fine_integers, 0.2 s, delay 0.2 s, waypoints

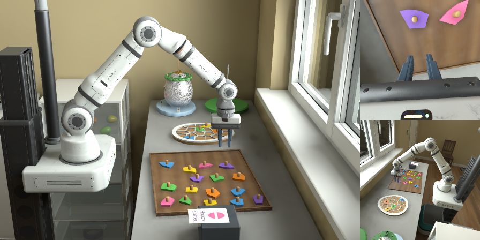R 614 73 75, 0 1 -100, -100 5 0, 25. Camera 407 -1610 809, 2 94 -35, 100 -2 0
61355,7310,7549,-21591,22707,44,2469

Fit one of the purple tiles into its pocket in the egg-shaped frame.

61443,308,5749,-21275,23172,27,2469
